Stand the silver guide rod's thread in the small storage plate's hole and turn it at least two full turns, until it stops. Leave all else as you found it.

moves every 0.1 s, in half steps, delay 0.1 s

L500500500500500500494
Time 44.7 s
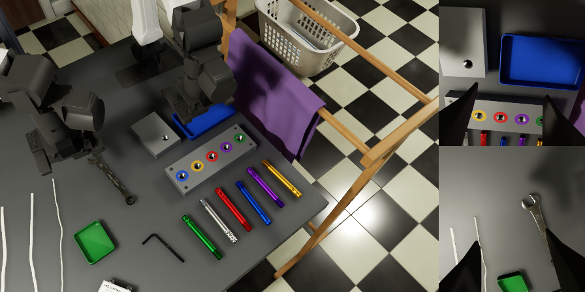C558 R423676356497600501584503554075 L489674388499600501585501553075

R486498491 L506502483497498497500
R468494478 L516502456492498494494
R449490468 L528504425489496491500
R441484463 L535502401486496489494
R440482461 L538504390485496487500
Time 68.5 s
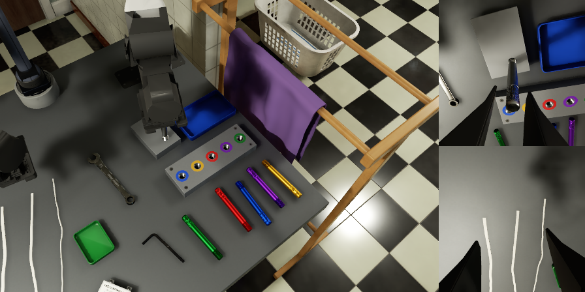C558 R396673340496600501584503554075 L474669375502600499593499537035

L499500501496372501500
L497498500496372501497
L499496499496372501500
L500498497496398501497
L501498499497440500500
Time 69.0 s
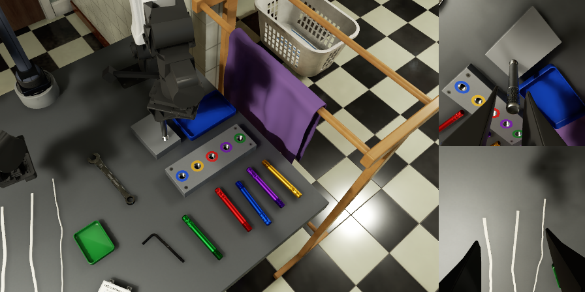C558 R396673340496600501584503554075 L474670375502600500524500597032

L501500501499478501497
hold
L500500503499498501497
hold
L500498503499498499497
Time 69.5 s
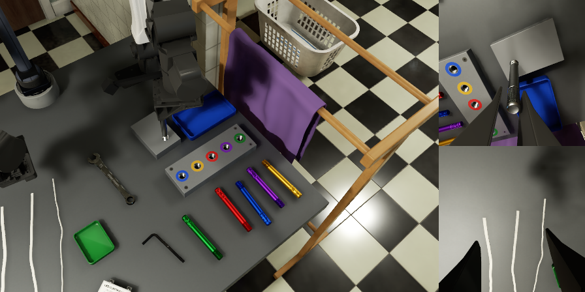C558 R396673340496600501584503554075 L474670375502600499489501599023

hold
L501498501499498499497
hold
L501500499497498500497
hold
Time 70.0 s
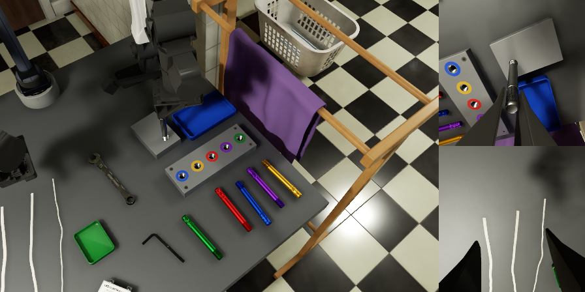C558 R396673340496600501584503554075 L474669375502600500489500599017

L500500497497500500497
hold
L500500497497526500497
L499498496500572500497
L500498497503612500500
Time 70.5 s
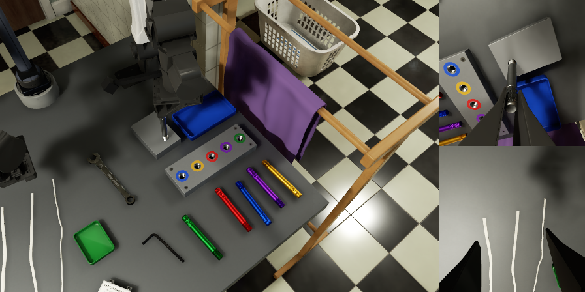C558 R396673340496600501584503554075 L474670375502600500493500600014

L501498496503630500500
L501500496500630500497
L501500496500628500497
L501502496500628500497
L501504499503628500500
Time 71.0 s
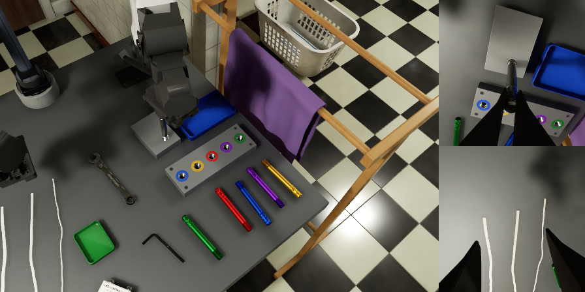C558 R396673340496600501584503554075 L474669376501600500578499562014

L501506499503630500497
L501504496501630499500
L500502494500630500500
L500502494499630499500
L501502493499628499500
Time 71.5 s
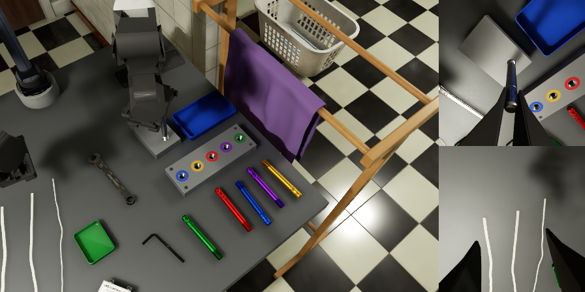C558 R396673340496600501584503554075 L475669376501600500593499463014

L499502493499630499500
L499502496500630500500
L499502499500630500500
L499502501501606499500
L499502501501562499500
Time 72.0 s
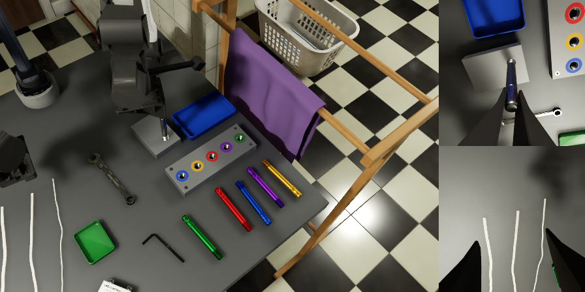C558 R396673340496600501584503554075 L475669375501600500516500401014

L497502503
hold
L497502503500504500497
L497502503500504500512
hold
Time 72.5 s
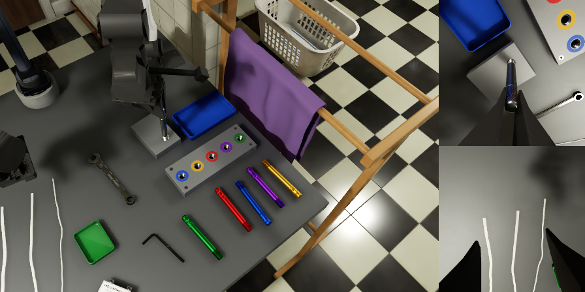C558 R396673340496600501584503554075 L475669375501600500491500400014

hold
hold
L497492503500504500534
L497474503
L497448500494504497528
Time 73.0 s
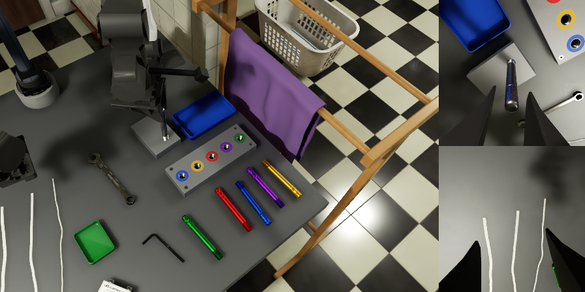C558 R396673340496600501584503554075 L475669375501600501490501400047

L497422494484504496500
L499410493475502494500
L500404494468502493500
L500414497469500491500
L500428500472500491500
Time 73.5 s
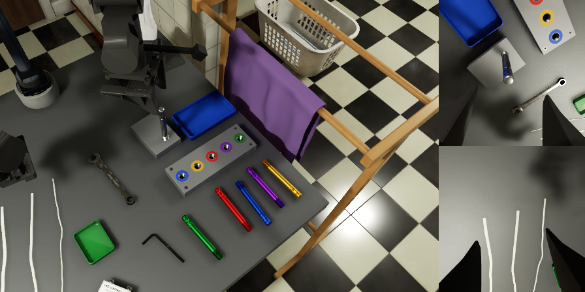C558 R396673340496600501584503554075 L475657375503600492489492401075

L501452501480500494500
L501472501
L500484500
hold
hold
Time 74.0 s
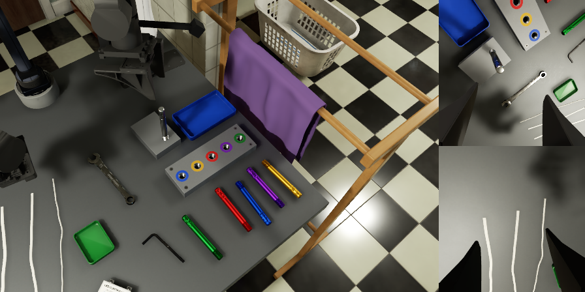C558 R396673340496600501584503554075 L475646375507597477488478403075

hold
hold
hold
hold
hold
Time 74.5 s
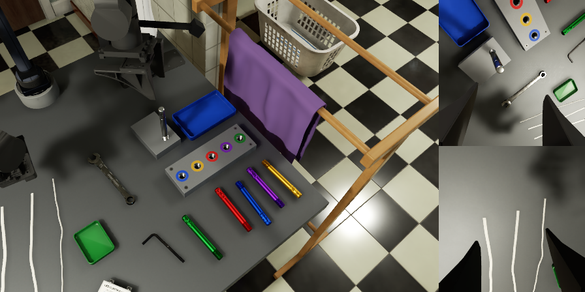C558 R396673340496600501584503554075 L475646375507597477488478403075

hold
hold
hold
hold
hold
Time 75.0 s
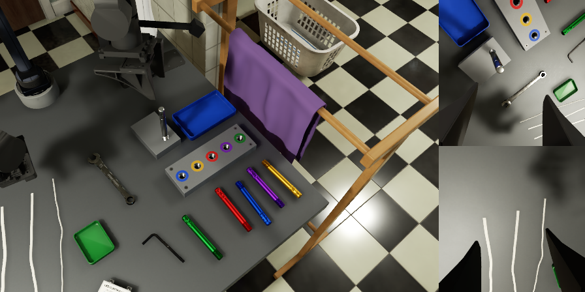C558 R396673340496600501584503554075 L475646375507597477488478403075

hold
hold
hold
hold
hold
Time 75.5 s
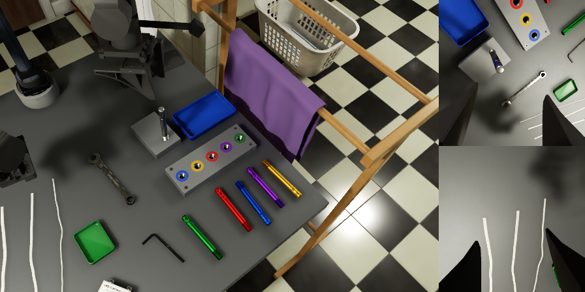C558 R396673340496600501584503554075 L475646375507597477488478403075

done
